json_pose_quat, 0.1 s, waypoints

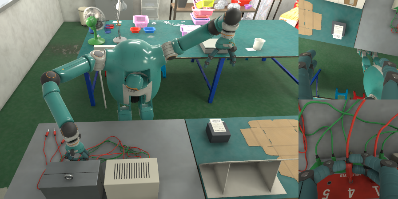R 541 -384 96, 7 -1 -100, 18 98 0, 5, tips 0 -12 128, 12 8 130, -12 13 130. L 397 382 522, 0 0 -100, 0 -100 0, 126, tips 0 75 145, 12 -74 147, -12 -74 147. Base. Camera 1204 -163 1052, -74 17 -65, 21 98 2
{"right": {"position": [0.541, -0.384, 0.096], "rotation": [0.033, 0.090, 0.995, -0.001], "gripper": 0.005, "thumb": [0.000, -0.012, 0.128], "index": [0.012, 0.008, 0.130], "middle": [-0.012, 0.013, 0.130]}, "left": {"position": [0.397, 0.382, 0.522], "rotation": [0.000, 1.000, 0.000, 0.002], "gripper": 0.126, "thumb": [0.000, 0.075, 0.145], "index": [0.012, -0.074, 0.147], "middle": [-0.012, -0.074, 0.147]}, "base": [0.000, 0.000, 0.000]}

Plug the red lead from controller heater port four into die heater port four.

{"right": {"position": [0.561, -0.386, 0.097], "rotation": [0.041, 0.097, 0.994, -0.001], "gripper": 0.000, "thumb": [0.000, 0.010, 0.110], "index": [0.012, -0.012, 0.116], "middle": [-0.012, -0.008, 0.116]}, "left": {"position": [0.398, 0.382, 0.521], "rotation": [0.000, 1.000, 0.000, 0.000]}}
